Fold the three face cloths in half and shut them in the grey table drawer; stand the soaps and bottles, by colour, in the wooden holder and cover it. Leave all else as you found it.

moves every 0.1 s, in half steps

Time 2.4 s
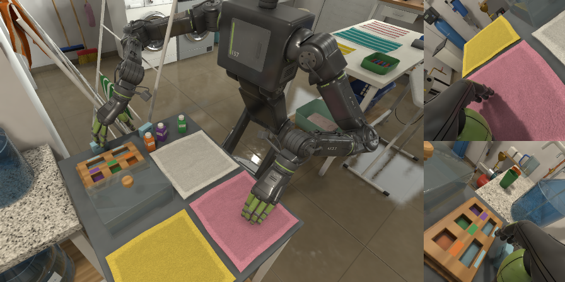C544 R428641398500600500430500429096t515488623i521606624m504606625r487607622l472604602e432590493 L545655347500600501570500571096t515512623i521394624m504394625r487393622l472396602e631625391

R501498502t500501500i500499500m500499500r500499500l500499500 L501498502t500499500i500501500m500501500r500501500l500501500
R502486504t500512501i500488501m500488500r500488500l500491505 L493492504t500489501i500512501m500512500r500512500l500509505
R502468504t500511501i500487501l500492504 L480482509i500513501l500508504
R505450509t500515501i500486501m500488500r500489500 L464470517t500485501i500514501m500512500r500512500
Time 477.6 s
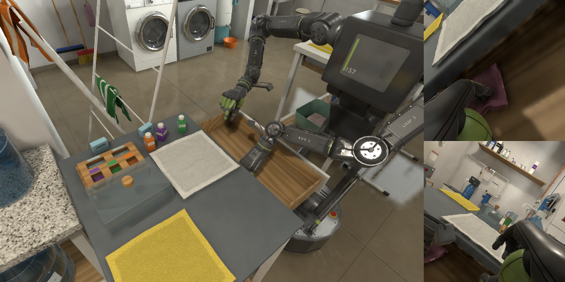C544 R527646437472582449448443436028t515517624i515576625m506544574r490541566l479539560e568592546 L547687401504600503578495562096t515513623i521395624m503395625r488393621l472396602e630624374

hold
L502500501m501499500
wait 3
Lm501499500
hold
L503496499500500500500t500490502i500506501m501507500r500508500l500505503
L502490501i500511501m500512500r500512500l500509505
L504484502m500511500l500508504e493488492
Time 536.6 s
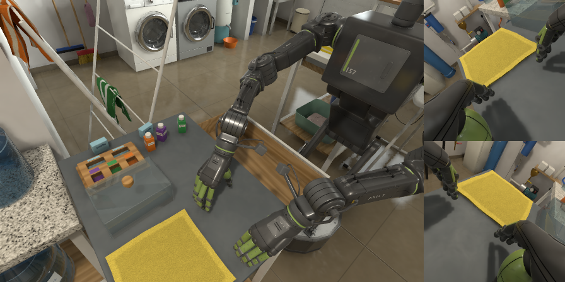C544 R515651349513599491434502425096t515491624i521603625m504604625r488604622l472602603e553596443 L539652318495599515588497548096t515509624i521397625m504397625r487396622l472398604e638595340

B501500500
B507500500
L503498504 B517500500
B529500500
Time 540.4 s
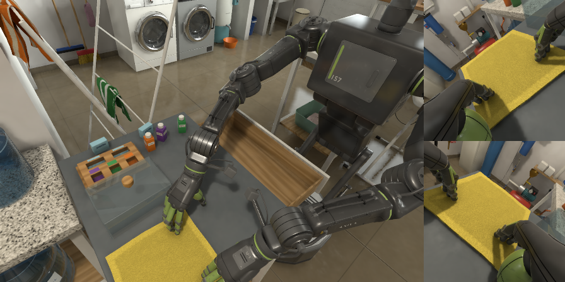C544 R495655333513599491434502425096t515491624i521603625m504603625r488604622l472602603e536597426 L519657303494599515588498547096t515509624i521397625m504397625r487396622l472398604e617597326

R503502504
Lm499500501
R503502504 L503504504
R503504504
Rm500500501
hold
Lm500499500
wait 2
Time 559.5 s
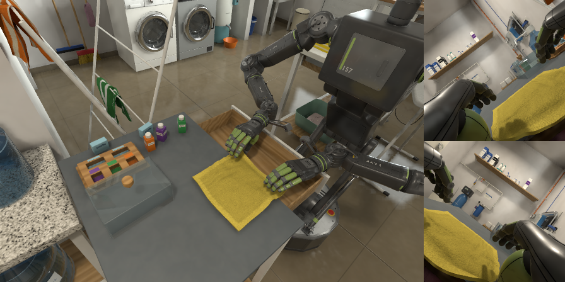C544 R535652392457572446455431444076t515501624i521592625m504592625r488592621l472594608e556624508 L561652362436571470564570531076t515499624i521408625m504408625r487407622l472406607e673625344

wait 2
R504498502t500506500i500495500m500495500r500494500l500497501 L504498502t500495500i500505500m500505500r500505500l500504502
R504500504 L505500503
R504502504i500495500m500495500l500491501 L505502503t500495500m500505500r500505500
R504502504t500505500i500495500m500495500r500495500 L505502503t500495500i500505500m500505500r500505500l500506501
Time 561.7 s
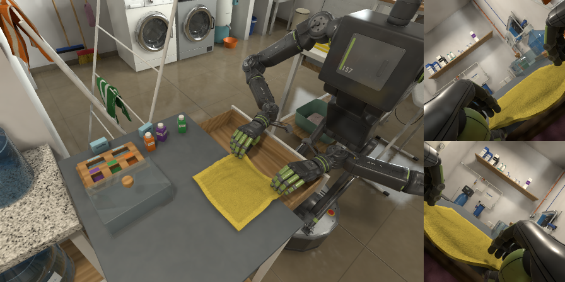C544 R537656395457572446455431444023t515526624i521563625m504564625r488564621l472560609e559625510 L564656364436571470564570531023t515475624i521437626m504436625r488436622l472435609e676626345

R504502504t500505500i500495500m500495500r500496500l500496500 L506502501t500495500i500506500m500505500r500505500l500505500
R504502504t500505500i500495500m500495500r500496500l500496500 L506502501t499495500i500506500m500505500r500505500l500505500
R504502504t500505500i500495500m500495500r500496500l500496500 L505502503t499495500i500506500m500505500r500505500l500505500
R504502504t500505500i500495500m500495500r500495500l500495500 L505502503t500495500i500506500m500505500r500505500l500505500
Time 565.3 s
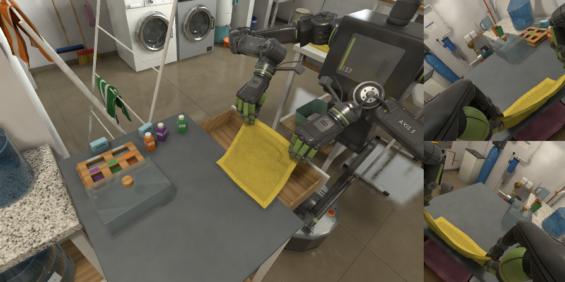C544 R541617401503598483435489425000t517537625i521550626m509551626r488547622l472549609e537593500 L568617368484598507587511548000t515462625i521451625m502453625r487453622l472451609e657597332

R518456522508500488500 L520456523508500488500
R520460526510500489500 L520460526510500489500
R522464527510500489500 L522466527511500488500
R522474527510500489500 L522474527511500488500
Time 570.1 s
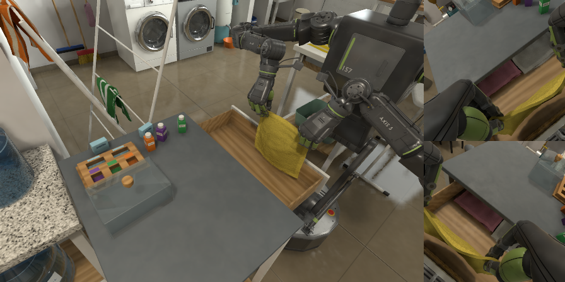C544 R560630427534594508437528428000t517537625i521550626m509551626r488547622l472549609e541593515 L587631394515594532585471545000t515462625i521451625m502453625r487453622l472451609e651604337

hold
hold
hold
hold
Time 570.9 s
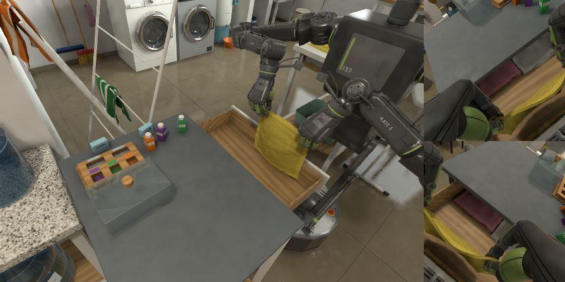C544 R560630427534594508437528428000t517537625i521550626m509551626r488547622l472549609e541593515 L587631394515594532585471545000t515462625i521451625m502453625r487453622l472451609e651604337

hold
hold
hold
R503508499501500498500 L503508499
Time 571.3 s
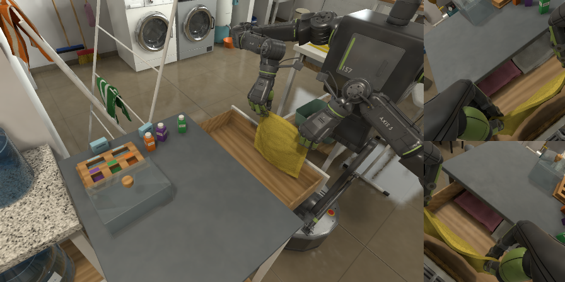C544 R560630427534594508437528428000t517537625i521550626m509551626r488547622l472549609e541593515 L587631394515594532585471545000t515462625i521451625m502453625r487453622l472451609e651604337

R501516498 L501518498501500498500
R497524496501500498500 L498526495
R495528493501500498500 L495528493501498498500
R494524490e500504496 L491524491500498500500
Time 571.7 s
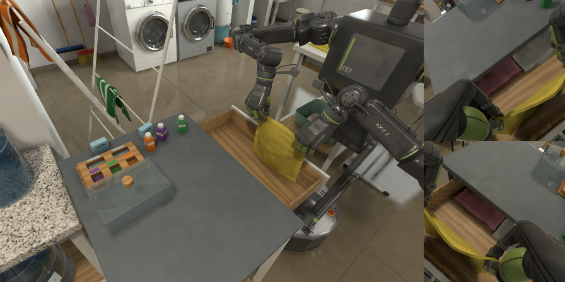C544 R559636426535593508438530428000t517537625i521550626m509551626r488547622l472549609e542595514 L586637393516593533584470545000t515462625i521451625m502453625r487453622l472451609e653606337

R490518488 L488518487497500501500
R483512485496500503500 L484514483496500503500
R479510480 L479510480498500504500
R475508478497500505500 L477508479497500505500
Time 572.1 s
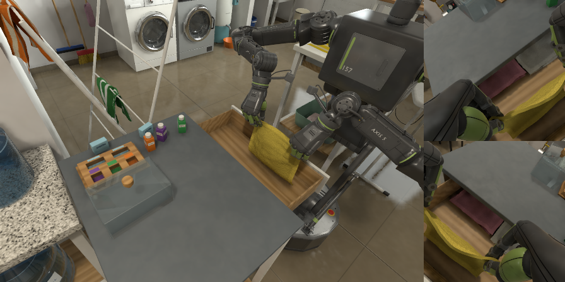C544 R555639423534594507437528427000t517537625i521550626m509551626r488547622l472549609e541596513 L582640390515594531584472546000t515462625i521451625m502453625r487453622l472451609e653607338

R475508478496500507500 L476508477495500506500
R479512480494500508500 L480512478494500508500
R481516484491500509500 L481514484493500510500
R483516485490500511500 L483518485490500511500
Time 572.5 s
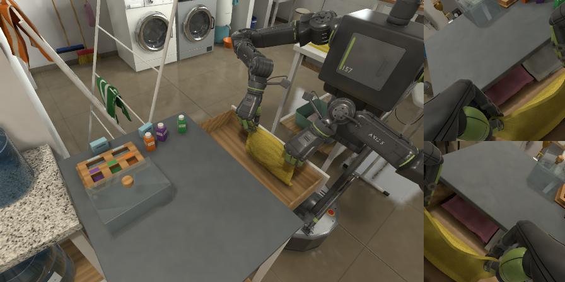C544 R549643418528596502436520426000t517537625i521550626m509551626r488547622l472549609e542598511 L576643385509596526586480547000t515462625i521451625m502453625r487453622l472451609e654608338

R483518485489500512500 L483518485489500512500
R483520485488500514500 L485520486489500512500
R483520485488502514500 L486520484488500514500e507506499
R485518486488502514500 L486518484487500516500e510506498
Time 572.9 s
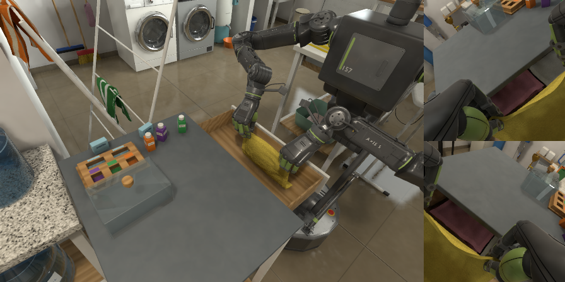C544 R545647414520598495434509425000t517537625i521550626m509551626r488547622l472549609e543601512 L572648382500598519587490548000t515462625i521451625m502453625r487453622l472451609e655609338

R487518487487500516500 L485518486487500516500
R487518487487500518500 L484518487487500518500
R487516487487500518500 L486518488487500518500
R489512490488500514500 L490514488490500515500
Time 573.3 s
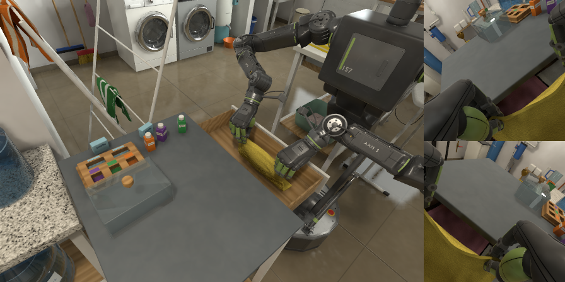C544 R540652411506599485434492425000t517537625i521550626m509551626r488547622l472549609e545604513 L567652378487599509588508548000t515462625i521450625m502453625r487453622l472451609e657612339

R492510494493500510500 L493508492493500510500
R497504496 L497502496496500504500
R501500498498500504500
hold
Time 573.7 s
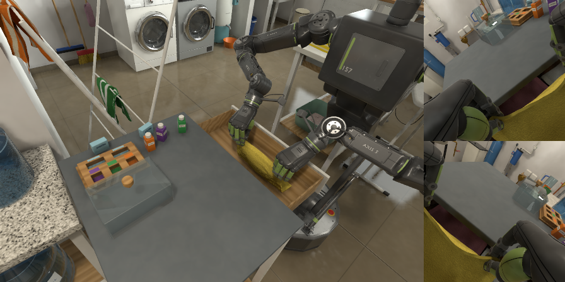C544 R539653410503598482435488425000t517537625i521550626m509551626r488547622l472549609e546606514 L566653378484598506587512547000t515462625i521450625m502453625r487453622l472451609e658613339

hold
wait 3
R497490496 L497494496499500502500
R494486495497502501500 L494488495498500504500
R496488496496502503500 L496490496497500505500
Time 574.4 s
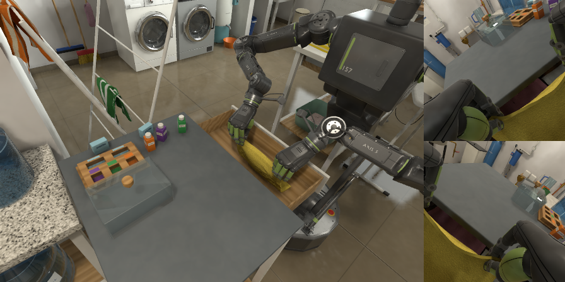C544 R538652409502598481434487426000t517537625i521550626m509551626r488547622l472549609e546606513 L565652377483598505587513547000t515462625i521450625m502453625r487453622l472451609e658613339

R500498500497500505500 L499498497497500505500
R504510502497500505500 L505512503497500505500
R509522505496500504500 L509524505496500507500
R511528505495500506500 L511528505495500506500
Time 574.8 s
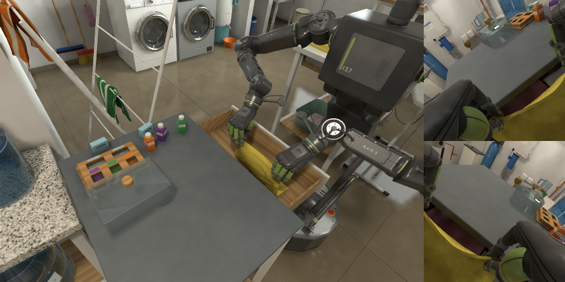C544 R538654409499598479435483426000t517537625i521550626m509552626r488547622l472549609e547607514 L565655377478598503586518547000t515462625i521450625m502453625r487453622l472451609e659615340

R510526507495500506500 L509526505495500506500
R508524506496500504500 L508524506496500504500
R508522506496500504500e508508506 L511524505496500504500e506510505
R509518505497500505500 L508518506497500505500
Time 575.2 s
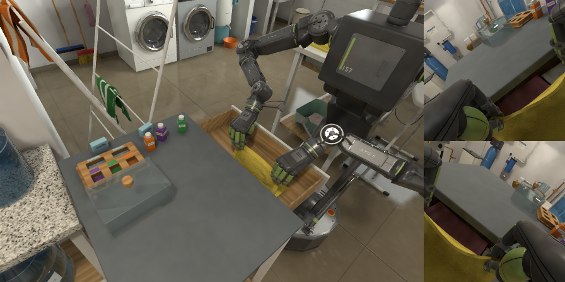C544 R540660411495597475436478427000t517537625i521550626m509552626r488547622l472549609e549610517 L567661378475597500586522546000t515462625i521450625m502453625r487453622l472451609e662619342

R509510505498500504500 L507512504
R505504503
hold
hold
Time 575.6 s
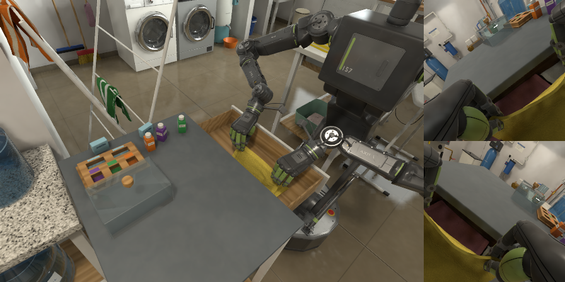C544 R540662411494597475436477427000t517537625i521550626m509552626r488547622l472549609e550611517 L567662379474596499585524546000t515462625i521450625m502453625r487453622l472451609e663620342

R503498499
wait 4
R502504501499500502500 L502504501499500502500
R504512502 L504512502497500501500
R505520503499500502500 L505520503497500501500
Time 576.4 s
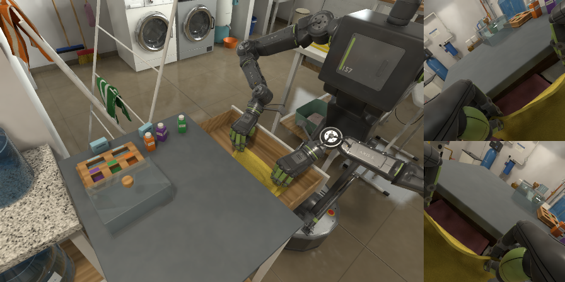C544 R540663411493596474436476427000t517537625i521550626m509552626r488547622l472549609e551612517 L567663379473596499585524546000t515462625i521450625m502453625r487453622l472451609e663620343

R504524504498500504500 L504524504
R506528505 L506528505499500502500
R506528505498500504500 L506528505498500504500
R508526506 L508526506496500503500
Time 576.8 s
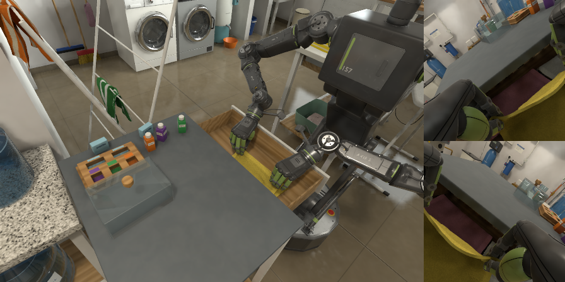C544 R541669412491596473437474427000t517537625i521550626m509552626r488547622l472549609e553615518 L568670380472596497585526546000t515462625i521450625m502453625r487453622l472451609e664623345

R512526508498500504500 L512528508496500503500
R513526509496500503500 L512526511498500504500e507510508
R513524509496500503500 L514524512498500504500
R514522512500500500500 L515522510500500500500
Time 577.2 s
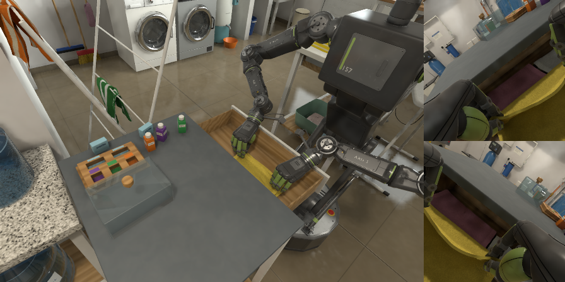C544 R543675414489595472437471428000t517537625i521550626m509552626r488547622l472549609e557618520 L570676382470595495584529545000t515462625i521450625m502453625r487453622l472451609e666626347

R516520513504500497500 L517522511502500496500
R518518513504500497500 L518518513504500497500
R520518514504500497500 L520518514504500497500
R521516515503500495500 L521516515505500494500
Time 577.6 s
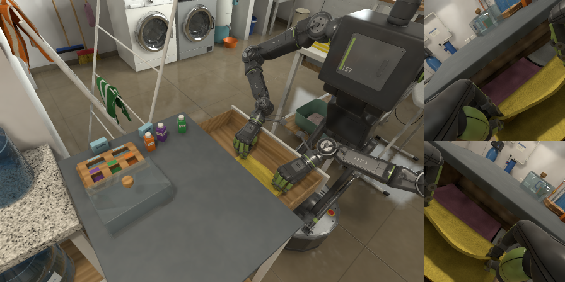C544 R547680417491596474437474427000t517537625i521550626m509552626r488547622l472549609e559619521 L574681385472596497585526546000t515462625i521450625m502453625r487453622l472451609e668628349

R521514515506500492500 L521514515506500492500
R521512515507500490500e493492501 L520512514506500492500
R520510514507500490500 L520512514507500490500
R516508513506500492500 L519510512506500492500
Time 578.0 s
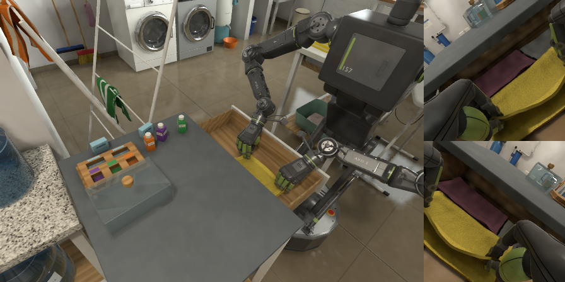C544 R551683420498598478435482426000t517537625i521550626m509552626r488547622l472549609e558618522 L578684388479598502586518547000t515462625i521450625m502453625r487453622l472451609e669629349

R513504509505500494500 L513506509505500494500
hold
R504498502 L504498502
hold
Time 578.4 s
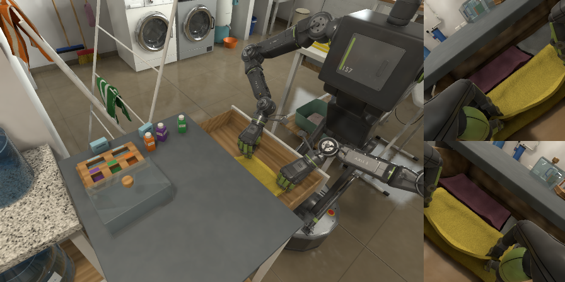C544 R553684422501598481435486426000t517537625i521550626m509552626r488547622l472549609e558618522 L580685389481598504587514547000t515462625i521450625m502453625r487453622l472451609e670629349

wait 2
Rt503535483i498482491m496489494r499503501l499503501 Lt505467483i498518491m502505496r500497500l499497501
Rt500512494i500505500m496504498r498515502l497514503 Lt502489494i500499499m501491500r498487502l497486502
Rt499483500i500525501m498524501r498531501l498527502 Lt500517500i500475501m501471502r497469502l498473502
Rt498471500i499528500m499527500r499530500l502532499 Lt500530501i500469500m499465502r500471500l500471500
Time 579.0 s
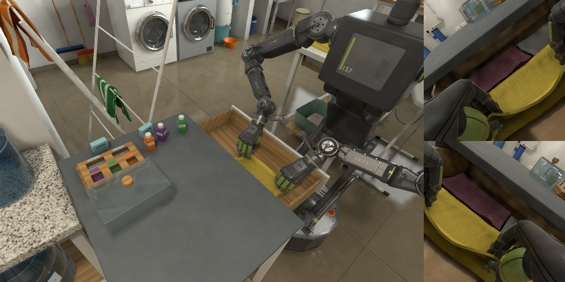C544 R553684422501598481435486426003t516539623i521557626m505557625r486560623l469562612e558618522 L580685389481598504587514547001t515461623i521444626m503444625r486440624l469438612e670629349

Rt499467500i499525499m500523499r501519499 Lt501535501i499473499m502472500r501481499
Rt499482499i500515498m499514498r502510498l503511498 Lt500519500i499484499m501487499r502491498
Rt500495499i500507499r502506499l501505499 Lt500505499i500494499r501494499l502493498
Rr501504499l500502500 Li500498500
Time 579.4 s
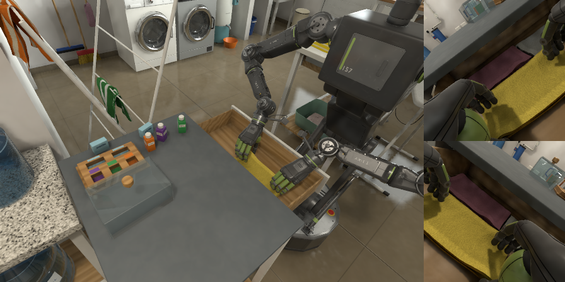C544 R553684422501598481435486426059t515510624i521583625m504583625r488583622l472585609e558618522 L580685389481598504587514547059t515491624i521416625m504416626r487418622l472416610e670629349

hold
Rm500500501
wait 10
L502496501
R504496502503500499500 L504496502501500498500
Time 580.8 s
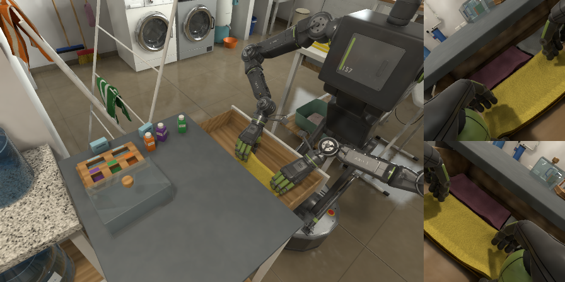C544 R553684422501598481435486426058t515510624i521583625m504583626r488584621l472586610e558618522 L580685389482598505587514547059t515490624i521416625m504416626r487417622l472414609e670629349

R505494503 L504494502504500497500
R505494503504500497500 L504492502504500497500e495490493
R505494503504500496500 L505492503504500497500
R505492503504500496500 L507492504504500496500
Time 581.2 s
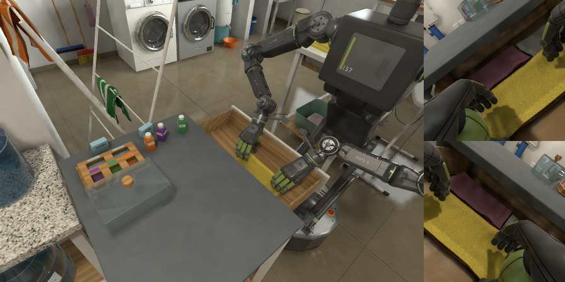C544 R554683422503599484434490425058t515510624i521583625m504583626r488584621l472586610e557617522 L581684390484598507587511548059t515490624i521416625m504416626r487417622l472414609e669628348

R507492504504500496500 L507492504503500495500
R507492504503500495500 L505492503503500495500
R507492504503500495500 L504494504504500496500
R505494503 L505494503504500497500
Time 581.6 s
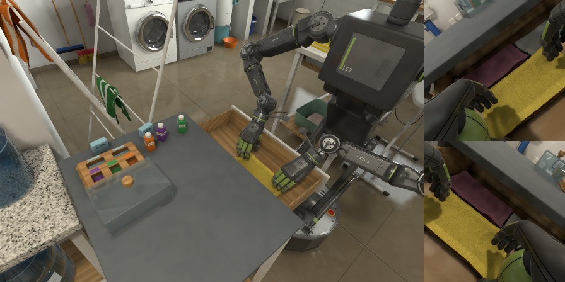C544 R555682423507599486434494425058t515510624i521583625m504583626r488584621l472586610e556615522 L582683391488599510588506548059t515490624i521416625m504416626r487417622l472414609e668627348

R504496502503500499500
L503498499501500498500
L502498501
hold
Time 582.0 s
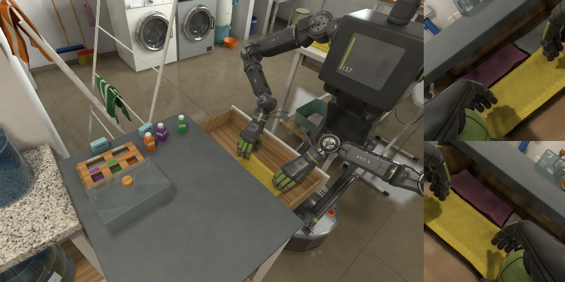C544 R555682423507599487434495425058t515510624i521583625m504583626r488584621l472586610e556615521 L582682391489599511588505548059t515490624i521416625m504416626r487417622l472414609e668627347

hold
hold
R500482500t500513500i500488500m500488499r500488500l500489500 L503482499499500502500
R498464499 L502464496
R494446499499500502500t500512500i500488500m500488499r500488500l500490499 L501446494499500502500
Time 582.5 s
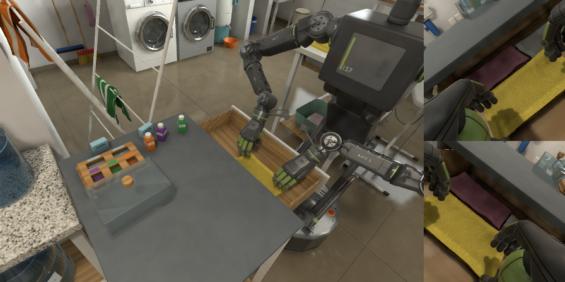C544 R555680423507599487434495425048t515515624i521578625m504578625r488578622l472580610e555614522 L582680391488599510588506548059t515490624i521416625m504416626r487417622l472414609e668626347

R493434501496500503500t500510500i500489500m500488500r500488500l500490499 L502434492496500503500e492478480
R493424505494502508500t500509500i500489500m500489500r500489500l500489500 L503426490496500504500e491474478
R493422510491502513500t500509500i500491500m500494500r500495500l500493500 L505422487496500504500e493472479
R491424513487504516500t500503500m500496500r500496500l500495500 L508424484493500505500e495474479
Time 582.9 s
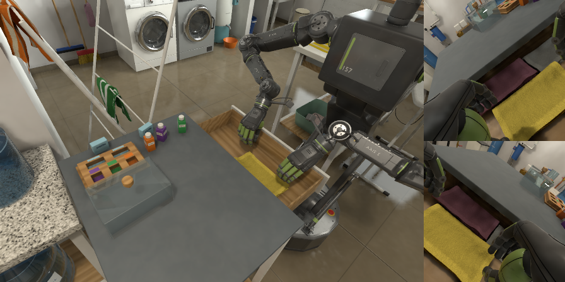C544 R552663424501598482434488426018t515529624i521563625m504562625r488563622l472566609e553607526 L582663388485599507587509548059t515490624i521416625m504416626r487417622l472414609e667621342

R490428515487506518500t500503500l500497500 L511428483491500504500e497474480
R492444516486506520500t500499500m500500501 L509440482494500504500e499476484
R494462517484506523500t500507498i500496499m500498499 L508454484496500504500e503480486
R497472519480506526500t500502500i500499500m500499500 L508464484496500504500
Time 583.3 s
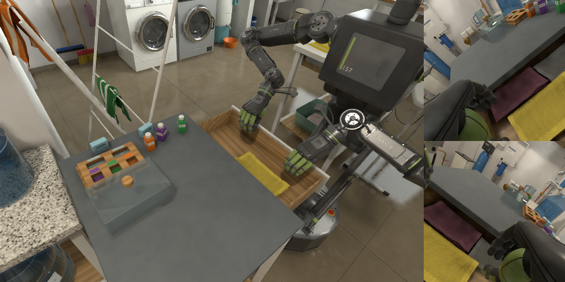C544 R550651427486595472434470431014t515532624i521560625m504561625r488561622l472563609e555602532 L584651384482598502587515547059t515490624i521416625m504416626r487417622l472414609e667616338

R503474521478506525500t500507498i500497499m500498499 L510468485496500503500
R508478524478506525500t501512496i500494498m500496499 L509472487496498503500
R509482527479508528500t500501500i500499500m500499500 L507474486496498503500
R511484528479508528500t500504500i500498500m500499500 L507476486496500503500
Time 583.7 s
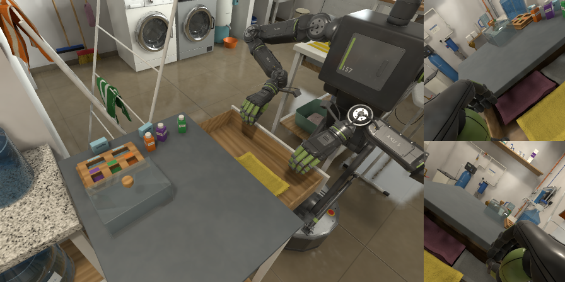C544 R549646432466585459439447441000t516542621i521555624m504558624r488561622l472563609e560602539 L585645381480598499586518547059t515490624i521416625m504416626r487417622l472414609e668613336

R512488529479508528500t499492503i500505502m500502501e519504516 L509478487496500503500
R514492530479506528500 L508480488496500503500
R515496532479506528500 L506480488496500503500
R524502541480506526500t500497501m500501500 L507478486496500503500
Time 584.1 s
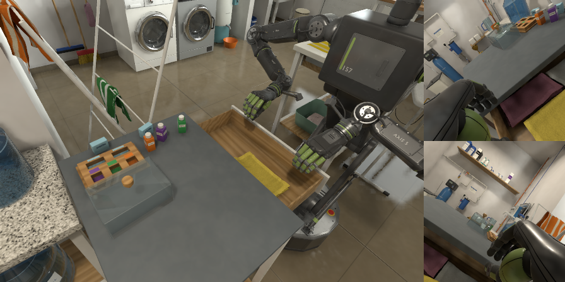C544 R551644438451571450447430452009t515535624i521559625m504560625r488561622l472563609e564603542 L586641378478598497586521547059t515490624i521416625m504416626r487417622l472414609e670611335

R534508548481506524500 L507476486496498503500
R542512559482506522500 L506478488495498502500
R549518567482506522500 L506480488
R552524569484506523500 L505480487496500503500
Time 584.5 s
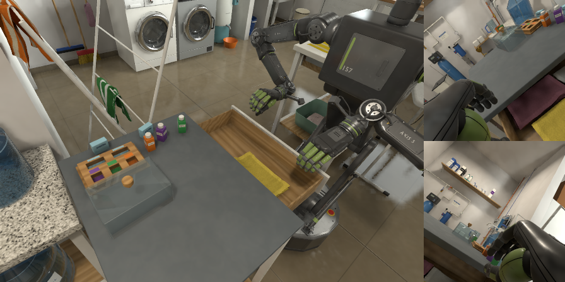C544 R559646451436551443461414467012t515533625i521560626m504560625r488561622l472563609e570605546 L587636375477597494585523547059t515490624i521416625m504416626r487417622l472414609e671609333

R551528564484506523500 L505480487496500503500
R539530551485506521500 L504482488496500503500
R528536539487504518500 L503486490496500503500
R518550527489502512500 L504488493497500501500
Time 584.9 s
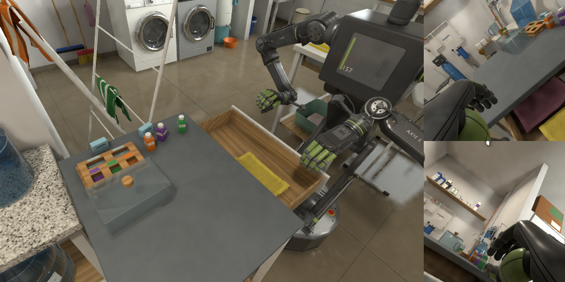C544 R567652462428535441472406478012t515533625i521560626m504560625r488561622l472563609e578612546 L587633373475596491585526546059t515490624i521416625m504416626r487417622l472414609e672607332

R514564521493502510500 L503490495497498501500
R509574513496502507500e525550472 L501492494497498501500e497490496
R504578509497500505500 L501492494497500501500
R499574502498500504500 L501494494498500499500
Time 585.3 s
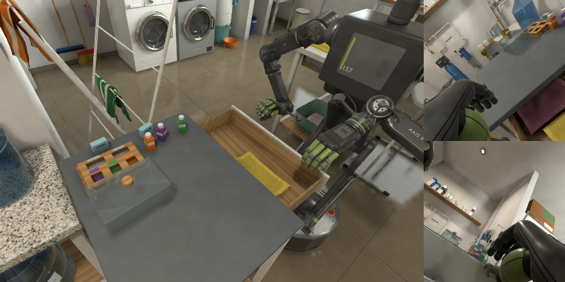C544 R570668467425526439480403484012t515533625i521560626m504560625r488561622l472563609e584623541 L588630371474596489584528546059t515490624i521416625m504416626r487417622l472414609e672605331

R496570496498500504500 L502496496498500499500
R493556492 L502496496498498499500
R491538491 L501496498498498499500
R494520495 L501498498498500499500
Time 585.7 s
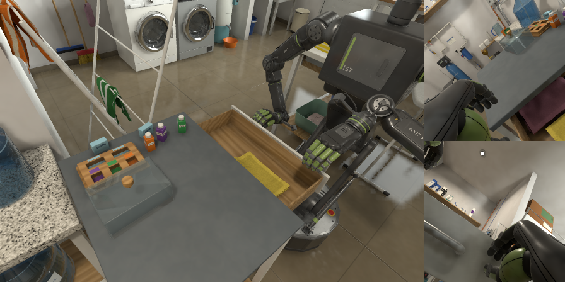C544 R569680466424524439482403485012t515533625i521560626m504560625r488561622l472563609e588631534 L588630370475596487584528546059t515490624i521416625m504416626r487417622l472414609e671605331

hold
hold
L500498500
hold
R497498496
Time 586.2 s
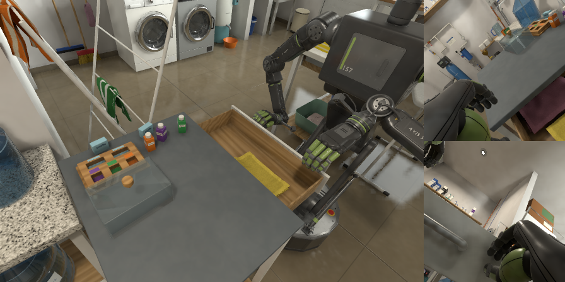C544 R568681465424524439481403485012t515533625i521560626m504560625r488561622l472563609e588632534 L588630370475596487584528546059t515490624i521416625m504416626r487417622l472414609e671604331

R492498494
R487498491
R488498489
R488498489
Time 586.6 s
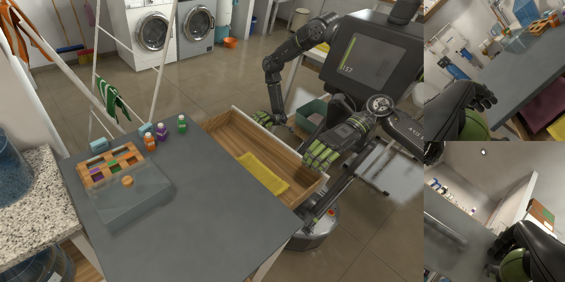C544 R566681463424524439481403484012t515533625i521560626m504560625r488561622l472563609e587632533 L588630370475596487584528546059t515490624i521416625m504416626r487417622l472414609e671604331

R488500487
R481500484
R475500478i501503501
R466502474i501504501m500501501
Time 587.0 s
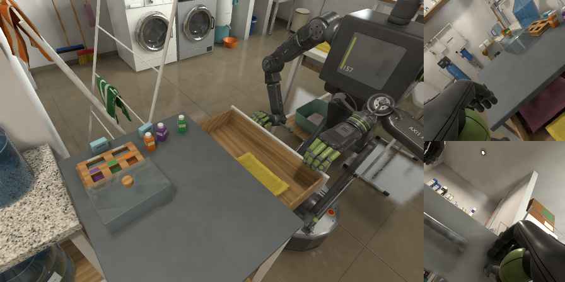C544 R564681462425524439481403485010t515533625i520557624m504559624r488561622l472563609e587632533 L588630371475596487584528546059t515490624i521416625m504416626r487417622l472414609e671604331

R460502469i501505501
R459502466i501506502
R463502468m500503502
R463502468i501507503
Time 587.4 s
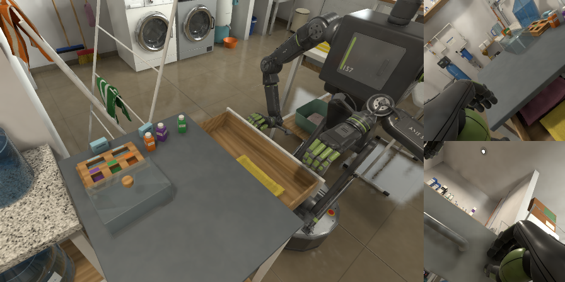C544 R558681458424524439481403485010t515533625i521557624m504559624r488561622l472563609e584632530 L588630371475596487584528546059t515490624i521416625m504416626r487417622l472414609e671604331

R463502468
R461502467i501508503m500503502
R461500467500500500500i501508502
R463500468i501509502
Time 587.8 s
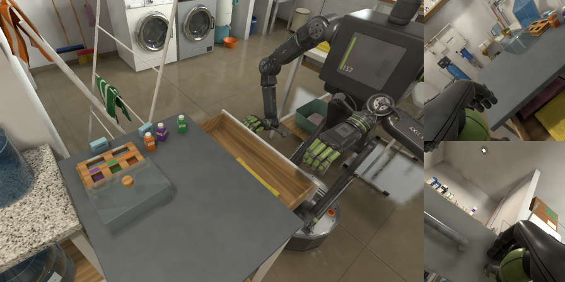C544 R552681453424524439482403485011t515533625i521558625m504560625r488561622l472563609e582633528 L588630371475596487584528546059t515490624i521416625m504416626r487417622l472414609e671604331

R461500467
R461500467m500503502
R463500468i501510503
R463500468m500504502
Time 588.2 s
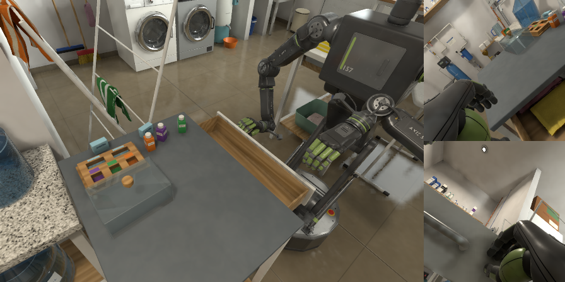C544 R546681448424524439482403485011t515533625i521558625m504560625r488561622l472563609e580634525 L588630371475596487584528546059t515490624i521416625m504416626r487417622l472414609e671604331

R463500468i501510502
R461498467m499503501
R463498468i500510502
R463498468
